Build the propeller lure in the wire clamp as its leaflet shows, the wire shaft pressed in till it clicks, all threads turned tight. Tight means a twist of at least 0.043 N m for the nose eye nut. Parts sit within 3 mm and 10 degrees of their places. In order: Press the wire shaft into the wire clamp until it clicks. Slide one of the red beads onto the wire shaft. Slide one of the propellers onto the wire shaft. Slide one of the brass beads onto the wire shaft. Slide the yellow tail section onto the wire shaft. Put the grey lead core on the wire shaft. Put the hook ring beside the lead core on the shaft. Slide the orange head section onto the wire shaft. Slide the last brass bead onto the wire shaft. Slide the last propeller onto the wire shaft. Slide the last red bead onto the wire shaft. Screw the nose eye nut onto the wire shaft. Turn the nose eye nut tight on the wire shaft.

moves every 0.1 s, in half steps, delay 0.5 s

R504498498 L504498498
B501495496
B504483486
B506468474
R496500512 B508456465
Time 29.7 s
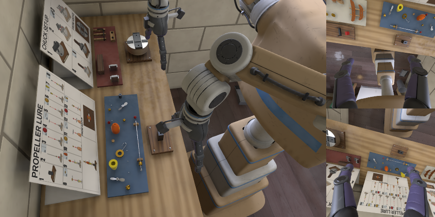C557 R502645402500600500538500407126t500426646i500574647e529567449 L523645319500600500462500593126t500575646i500426647e576570297

B510449459
B510449458
B509455463
B507465471
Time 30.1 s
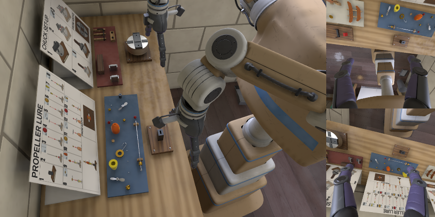C557 R501645407500600500535500406126t500426646i500574647e528567453 L520645324500600501465499594126t500575646i500426647e573570301

B504481484
hold
hold
hold
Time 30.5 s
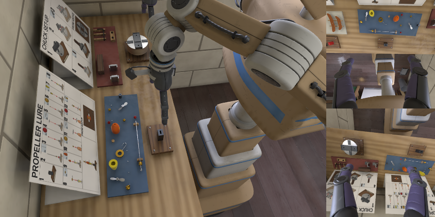C557 R494645442500600499524499403126t500426646i500574647e528567480 L503645356500600499476501597126t500575646i500426647e555570324

hold
hold
hold
L505498496
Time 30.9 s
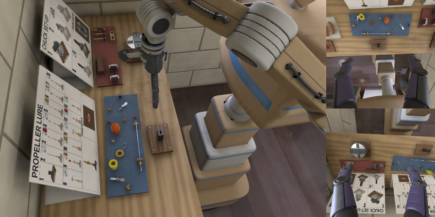C557 R494645451500600500520500402126t500426646i500574647e529566492 L500644365500600500480500598126t500575646i500426647e547569333

hold
hold
hold
hold
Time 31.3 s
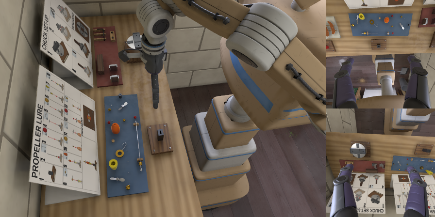C557 R494645452500600500520500402126t500426646i500574647e529567493 L500645366500600500480500598126t500575646i500426647e547570335

hold
hold
hold
hold
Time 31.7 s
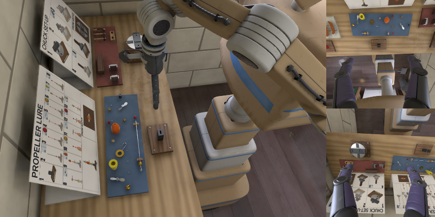C557 R494645451500600500520500402126t500426646i500574647e529567492 L500645365500600500480500598126t500575646i500426647e547570334

hold
hold
hold
hold
